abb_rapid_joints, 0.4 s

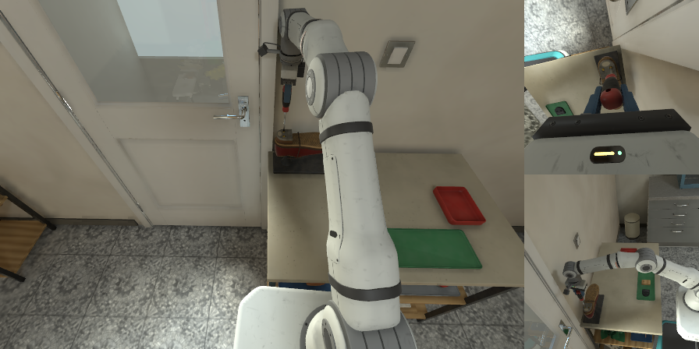R joints -11 48 53 -1 76 -75, 751 129 344, 5 0 -100, 100 -6 5, 33. Torso joints 594. Base. Head 5 50. Camera -1 156 820, 64 5 -77, 8 -100 0
MoveAbsJ [-10.8,48.3,52.9,-0.7,76.2,-75.5], vmax, fine, tool0;
g_MoveTo 32.9;
Set_torso [593.9];
Set_base [0.0,0.0,0.0];
Set_head [4.6,50.4];

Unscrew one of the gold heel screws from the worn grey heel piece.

MoveAbsJ [-10.6,49.2,52.0,-0.2,76.8,-101.9], vmax, fine, tool0;
g_MoveTo 23.7;
Set_base [-0.3,0.0,0.0];
Set_head [4.7,50.3];
